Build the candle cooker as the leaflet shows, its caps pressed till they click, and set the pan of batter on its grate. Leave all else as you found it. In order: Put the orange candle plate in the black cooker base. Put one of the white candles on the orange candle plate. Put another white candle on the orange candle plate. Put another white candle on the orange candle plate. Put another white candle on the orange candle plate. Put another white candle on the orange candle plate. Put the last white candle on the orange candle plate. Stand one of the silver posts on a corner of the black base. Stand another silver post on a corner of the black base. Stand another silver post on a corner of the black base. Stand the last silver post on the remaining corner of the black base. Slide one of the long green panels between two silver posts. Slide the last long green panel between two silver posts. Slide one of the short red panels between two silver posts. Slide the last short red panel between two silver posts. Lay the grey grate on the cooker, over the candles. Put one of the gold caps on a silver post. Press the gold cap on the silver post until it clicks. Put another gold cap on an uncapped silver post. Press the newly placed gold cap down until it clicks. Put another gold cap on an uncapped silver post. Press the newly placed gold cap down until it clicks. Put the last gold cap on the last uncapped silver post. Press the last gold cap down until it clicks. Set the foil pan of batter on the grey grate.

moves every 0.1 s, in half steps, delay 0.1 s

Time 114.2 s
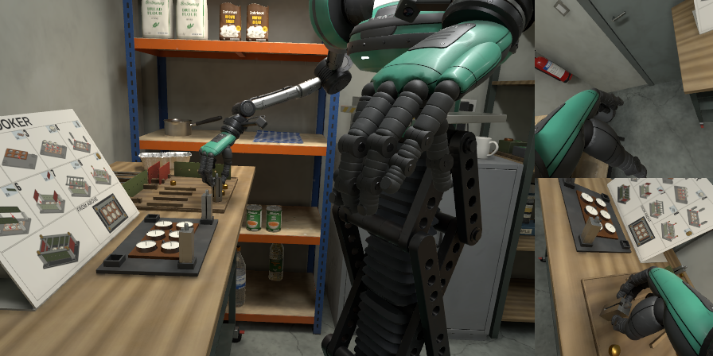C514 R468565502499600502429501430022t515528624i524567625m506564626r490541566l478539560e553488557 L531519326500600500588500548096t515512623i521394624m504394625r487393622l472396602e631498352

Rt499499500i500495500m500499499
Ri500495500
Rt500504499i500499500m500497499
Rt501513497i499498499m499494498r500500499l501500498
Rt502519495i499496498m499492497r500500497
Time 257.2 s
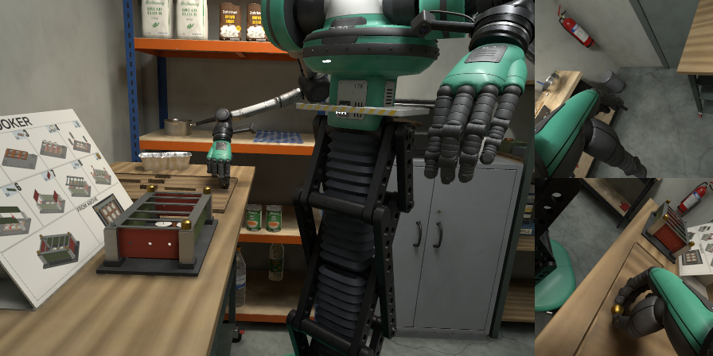C514 R470576536500600501503501400011t515531624i524558625m507557625r490540565l479539559e541496569 L557519355500600500566500575096t515512623i521394624m504394625r487393622l472396602e642498414

Rt501511497i499494498m499497498r500500497l501500497
Rt501512497i498493498m499495498r500500497l501500497
Ri498492498r500500497
Rt502512497r500500497l500500498
Ri498492497r500500497l500500498
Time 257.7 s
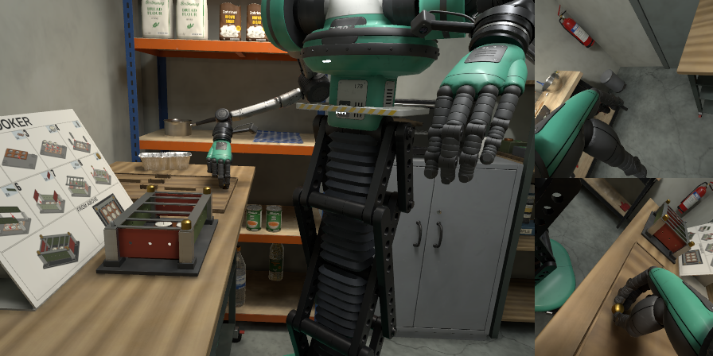C514 R470576536500600501503501400010t514533624i524558626m506556625r490540561l479539555e541496569 L557519355500600500566500575096t515512623i521394624m504394625r487393622l472396602e642498414

Rl500500498
Rm500496498r500501497l500501498
hold
R498502500
Rr500501499l500501499
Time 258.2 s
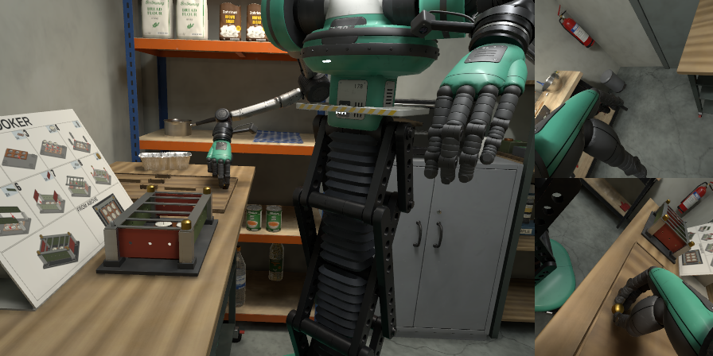C514 R470576536500600501503501400010t514532624i523558626m506556625r490541557l479540552e541496569 L557519355500600500566500575096t515512623i521394624m504394625r487393622l472396602e642498414

hold
Rt503514495i499491497r500501499l500501499
Rt503516495m500495498r500502499
R500488500t503518494i498490496m500495497
R500464498t502515495
R499440490t502512496i498492497m500497498
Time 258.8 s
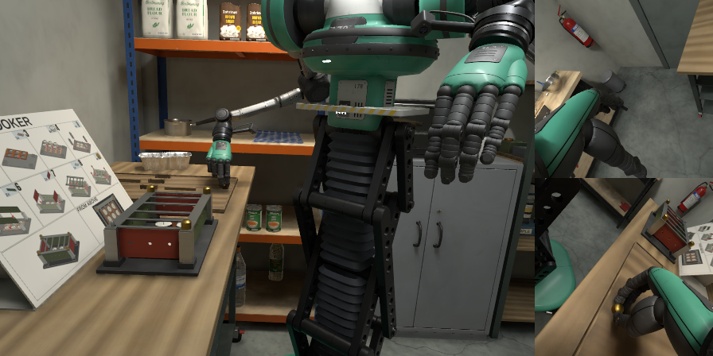C514 R469574536500600501503501400009t515533624i524558626m506556624r490543556l478542551e541494570 L557519355500600500566500575096t515512623i521394624m504394625r487393622l472396602e642498414

R495422473500502500500t502512497m500497499r499500500
R488420452500506500500t502513496i498491497
R481430427500508500500t503515496i498490497m500496499
R476448408500510500500t503516495i498489496m500495498e477526491
R473466398500510500500t503517494m500494497e466540483
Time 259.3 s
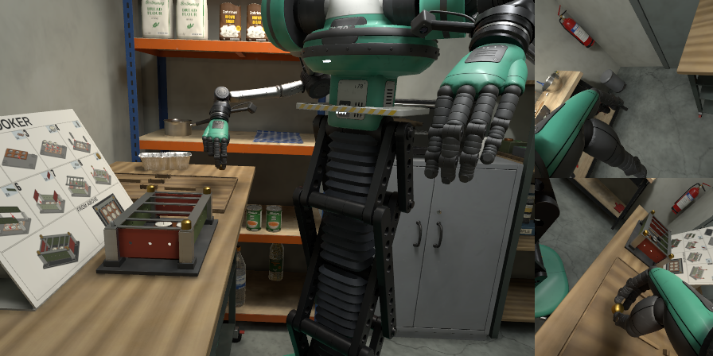C514 R466556523499600501498501400009t515533624i524558626m506556625r490543556l478542551e540494571 L557518355500600500566500575096t515512623i521394624m504394625r487393622l472396602e642498414

R471480395500512500500t502514496m500495498e456546478
R470490393500512500500t502512496i497490496m500496498e446542483
R472496393498512500500t503514496m499496498e440542478
R472498391498512502500t503516495i497489496m499495498e437544470
R472498391500514502500t503517494e434544463
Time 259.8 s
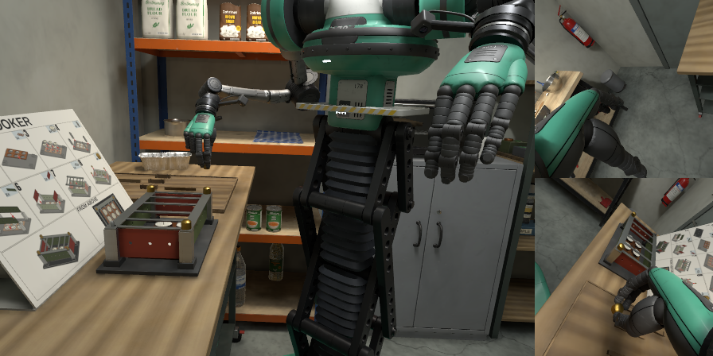C514 R459552495500600501488501401009t515532624i524558625m506556625r490543556l478542551e525506564 L557518355500600500566500575096t515512623i521394624m504394625r487393622l472396602e642498414

R470498393500514500500e436546449
R470500393498512500500e442546434
R472500391498512502500e449544425
R472498391498512502500e452538419
R472498393498512500500e455532413
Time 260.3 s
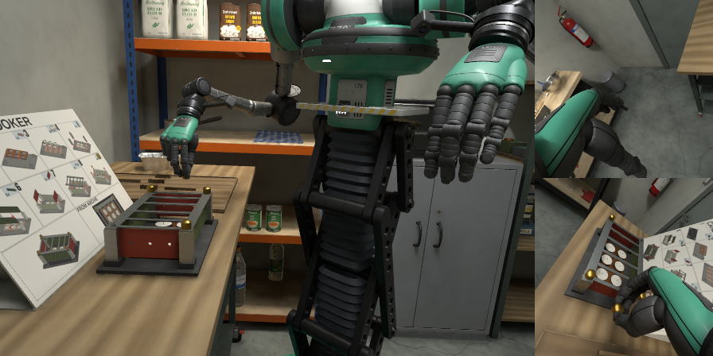C514 R451552465499600501476501403009t515533624i524559626m506556625r490543556l478542551e509518546 L557519355500600500566500575096t515512623i521394624m504394625r487393622l472396602e642498414

R472498393498512500500e459524410
R474500392500512502500e459518410
R474500392500512502500t503516495i498487495e446506422
R472500393498512500500e448498422
R472498393498512500500e448492420
